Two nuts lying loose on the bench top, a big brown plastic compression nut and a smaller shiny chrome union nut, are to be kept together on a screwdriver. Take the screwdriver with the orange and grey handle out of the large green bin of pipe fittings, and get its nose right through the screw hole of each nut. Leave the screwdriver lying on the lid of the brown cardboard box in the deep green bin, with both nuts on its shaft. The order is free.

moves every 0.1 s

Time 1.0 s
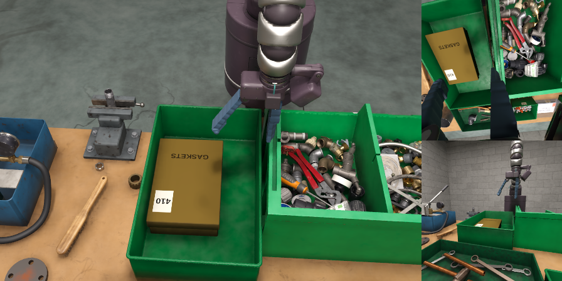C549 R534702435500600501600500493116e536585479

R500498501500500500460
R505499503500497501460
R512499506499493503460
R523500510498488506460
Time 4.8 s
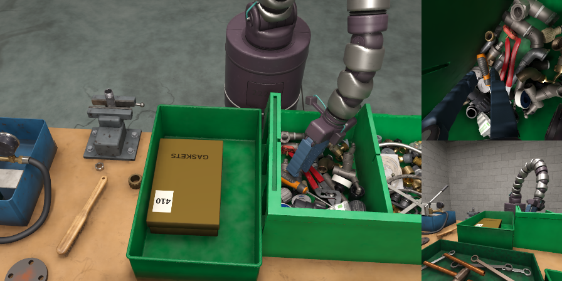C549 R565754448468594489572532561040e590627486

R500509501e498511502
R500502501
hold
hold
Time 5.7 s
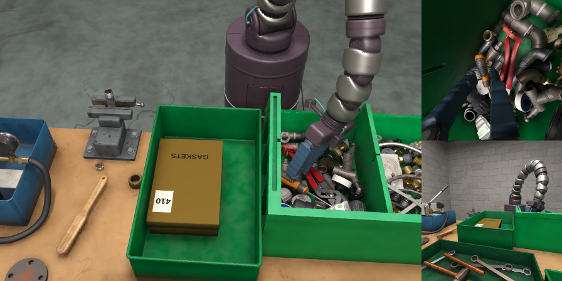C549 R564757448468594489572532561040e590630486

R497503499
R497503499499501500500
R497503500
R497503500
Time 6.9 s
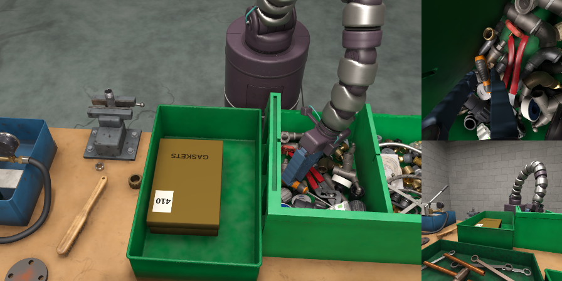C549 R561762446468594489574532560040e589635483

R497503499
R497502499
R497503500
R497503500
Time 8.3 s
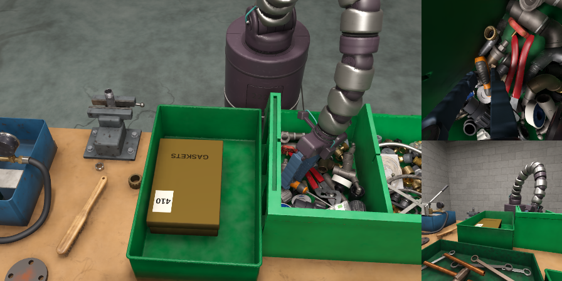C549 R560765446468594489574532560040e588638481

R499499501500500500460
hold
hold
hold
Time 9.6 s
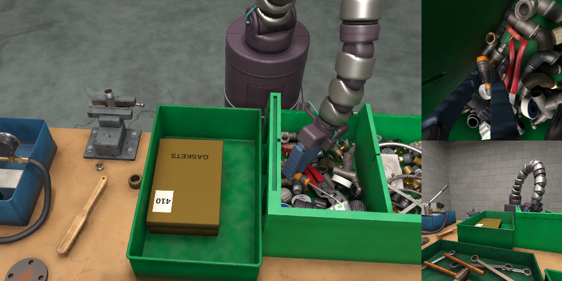C549 R561758449469594488574532559027e587631486

R504473512
R505466507500502499500
R507460499498505497500
R509457485495511493500
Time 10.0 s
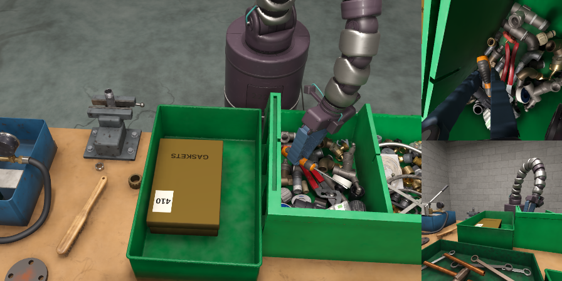C549 R563744451470595488577531556027e584620493

R511454473491516489500
R508452466490518486500
R500452468492519486500
R484455472495516489500
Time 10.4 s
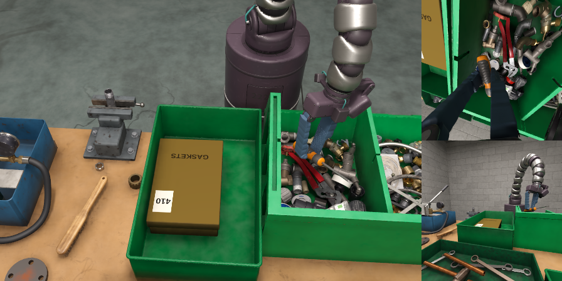C549 R566725438484597482593520531027e571608495

R468459478497512494500
R455466487500507498500
R448473493503504501500
R443482496505504502500
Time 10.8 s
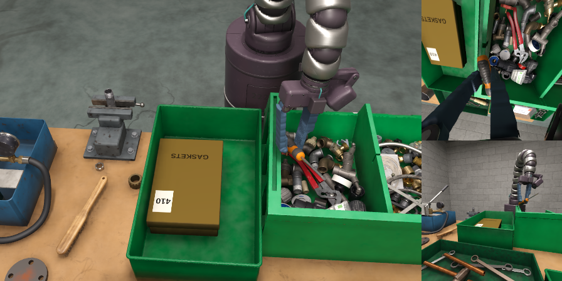C549 R552711432489598483597515520027e554601494

R442491498507506501500
R443505499508508500500
R446518499509509499500
R452530501510510497500
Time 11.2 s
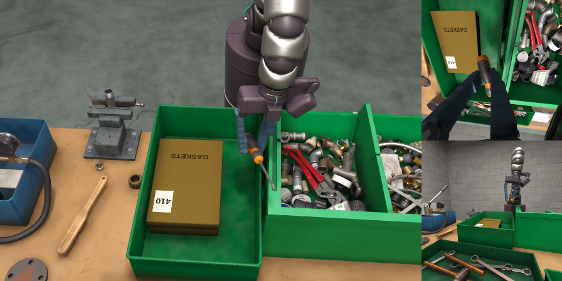C549 R526712431490599497599510511027e537605485

R457538501510512496500
R461543503510512496500
R462544502510512497500
R463544504510512497500
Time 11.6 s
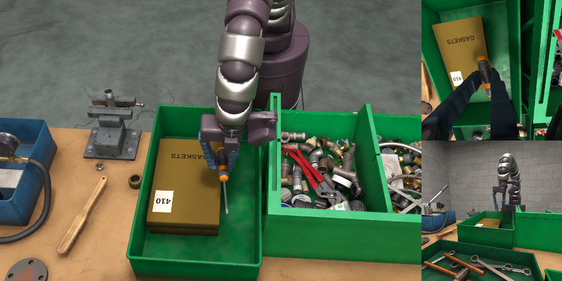C549 R508730432499599514600502494027e521622470

R465543502510512497500
R474539502508509499500
R483535502505505500500
R493526503502502501500
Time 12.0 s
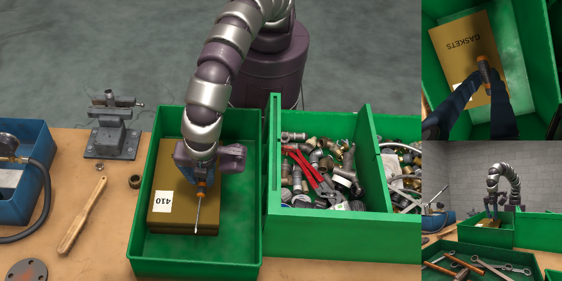C549 R497745432505596526598500482027e512642458

R497517501500501501500
R500509501
hold
hold
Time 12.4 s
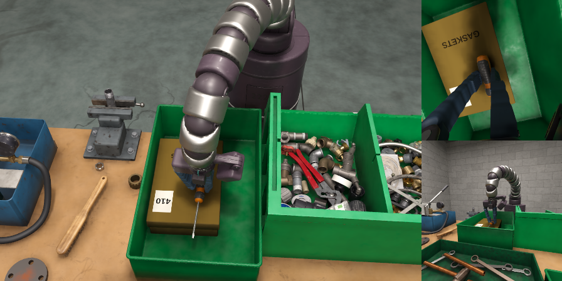C549 R496752432505596527598500480027e511645457

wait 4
R501498500
hold
hold
R501498501
hold
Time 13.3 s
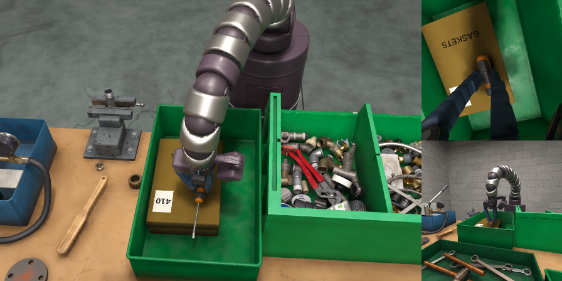C549 R496752432505596527598500480027e511645457

hold
R501500500500499500500
R501501500
R501501500500498500500
R500500500
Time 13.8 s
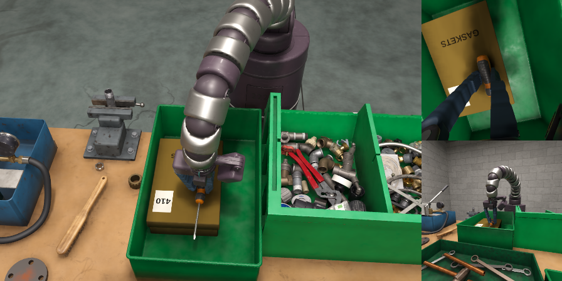C549 R496753432505596527598500482027e512646456

R500501500500499500500
R501503501
R501503501
R501498501
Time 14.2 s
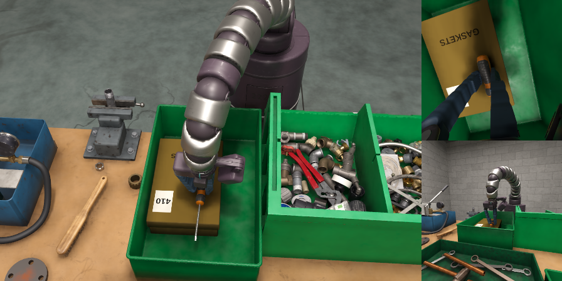C549 R496754432504596528599500483027e512647456

hold
hold
R500498500
hold
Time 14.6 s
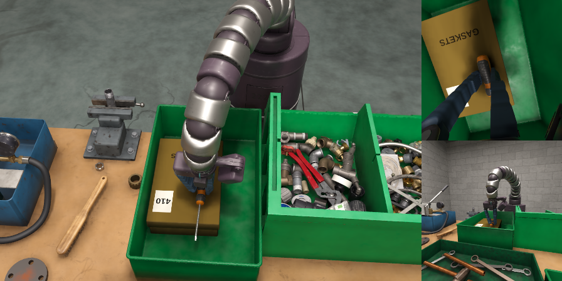C549 R496754432505596527599500483027e512647456

hold
R500498501500500500513
hold
hold
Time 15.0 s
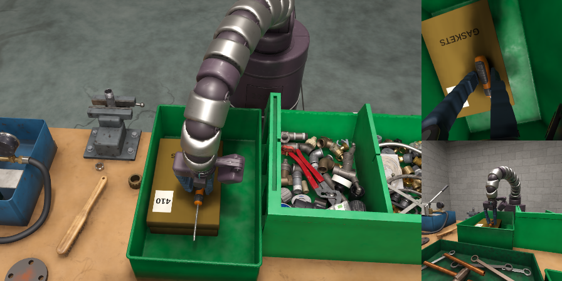C549 R496754432505596527599500483037e512647456

hold
hold
hold
hold
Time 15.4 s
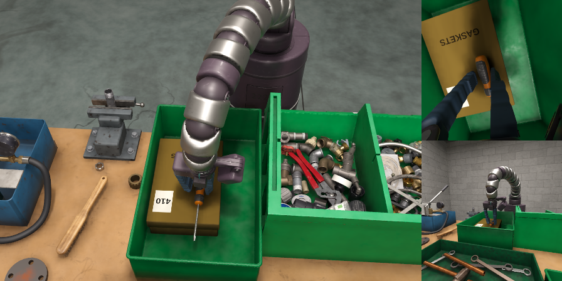C549 R496754432505596527599500483040e512647456

hold
R502489499
R501478498
R493469500500500501500
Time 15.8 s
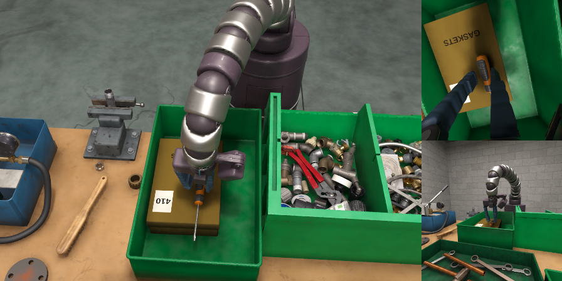C549 R496748431504596527599500483040e512645456

R483466505
R470468513500499501500
R458472520500498501500
R451474524500498501500
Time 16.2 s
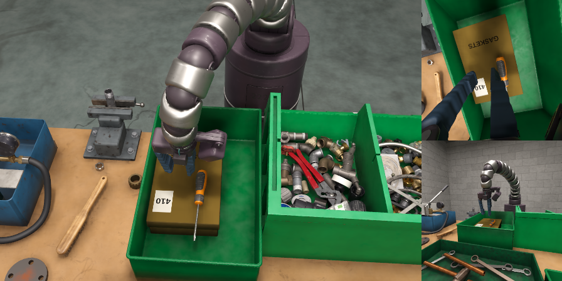C549 R481735437502597526599502485040e506637462

R450476524500498501500
R449479524501497502500
R449484524503495503500
R448496524506491504500
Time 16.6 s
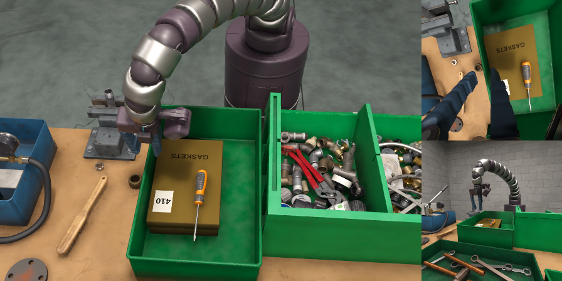C549 R458728447499596528599504491040e494633469

R449510525509487505500
R450521524511484505500
R453529523512484504500
R456534521512485502500
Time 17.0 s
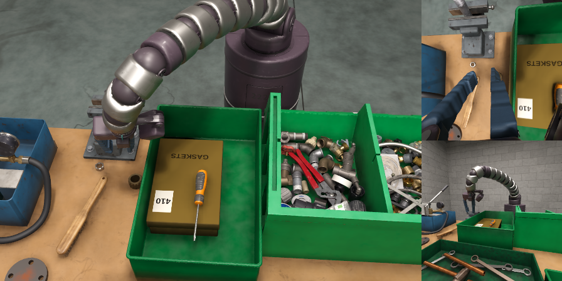C549 R437738457488590541599507514040e486645465

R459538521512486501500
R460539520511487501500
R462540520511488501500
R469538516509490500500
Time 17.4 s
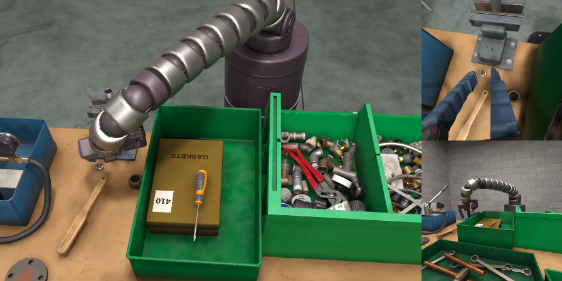C549 R420755466480582553595502532040e477669461

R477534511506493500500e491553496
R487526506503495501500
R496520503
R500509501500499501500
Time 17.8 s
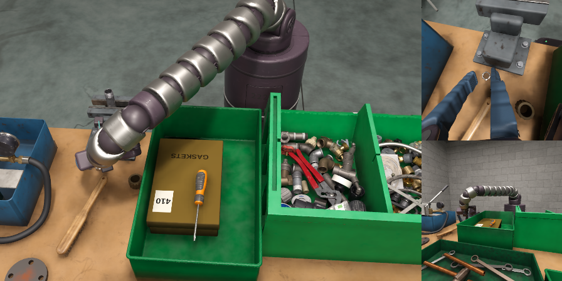C549 R415766468478580556593500537040e474685460

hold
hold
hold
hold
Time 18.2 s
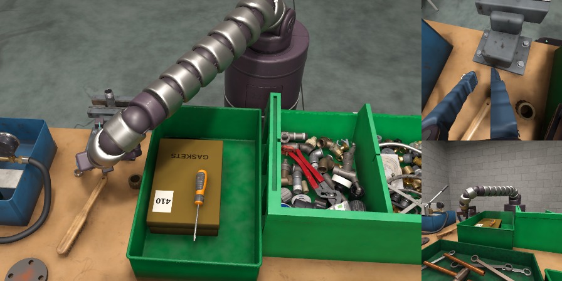C549 R415766468478580556593500537040e474685460

R498499500500496500500
R494498500499491499500
R489498499498485499500e502474507
R486497498497480499500e504468511
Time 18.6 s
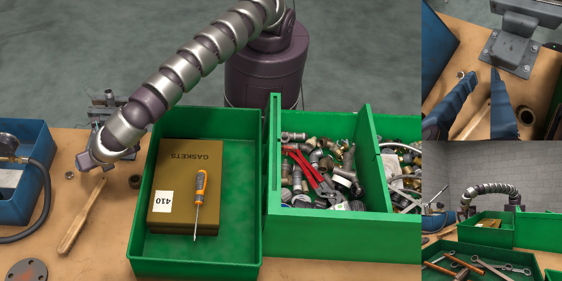C549 R411767468470581550586499552040e475679461

R485498498498477499500e501469514
R483497497498475500500
R482498497498474501500
R484497497499474501500
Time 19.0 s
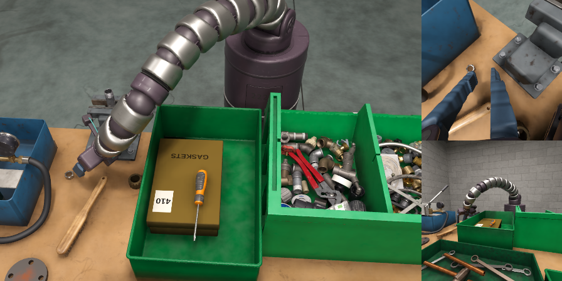C549 R403767466454581535560500580040e475667468

R485496497500476502500
R487498498501480502500
R490497498500485501500
R495498500500490501500
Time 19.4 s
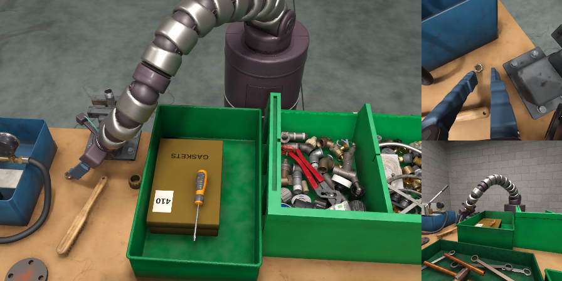C549 R398767465444580522537500593040e474662474

R498498500
R500499501500499500500
hold
R501498502
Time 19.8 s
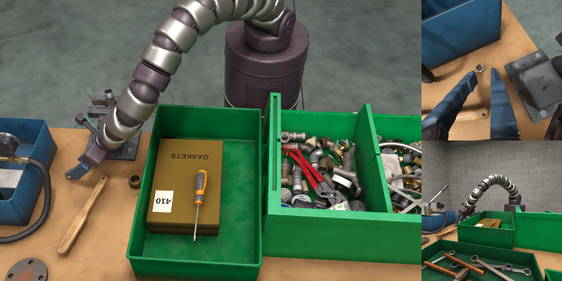C549 R398767465443580521534500594040e474661475

hold
R501498501
hold
R499499500
R497499500500499500500
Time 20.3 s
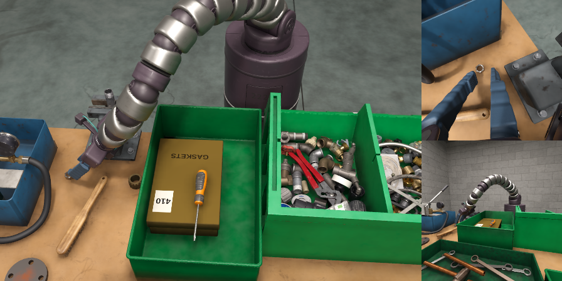C549 R397767465443580521534500594040e473661475

R496499500
R495499500499499500500
R495500500499499500500
R495500500
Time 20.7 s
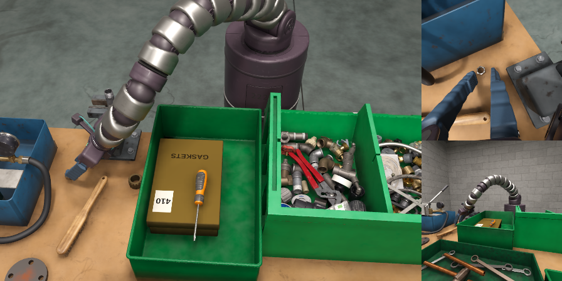C549 R395768465443580520533500594040e472662476

R496499499500499501500
R496499499500498501500
R496499499
R495499499500499500500
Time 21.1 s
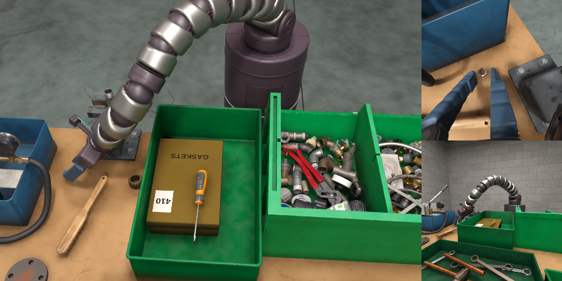C549 R393768464443580519531500595040e471663476

R496499499
R496499500499499500500
R496499500499498500500
R496499500
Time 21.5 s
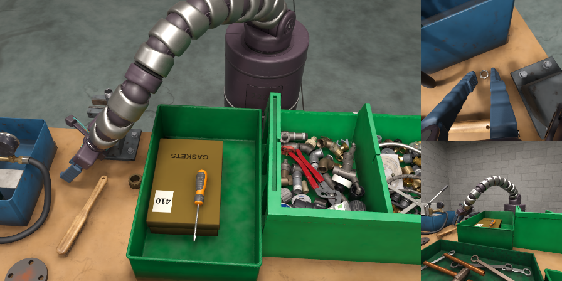C549 R390769464443580518530500595040e469664477

R497500500
R497501501
R497501502
R498501502
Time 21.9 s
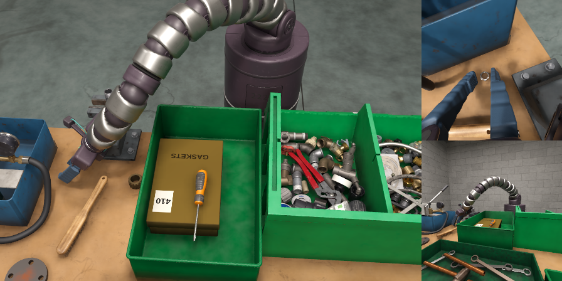C549 R389770464443580518530500596040e468666477

R498501502
R498501502
R497501501
R497501501
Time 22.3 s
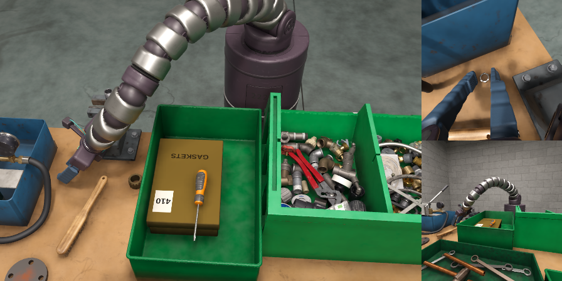C549 R387771464443580518529500596040e467667477

R498502501
R499502501
R500502500
R500502500
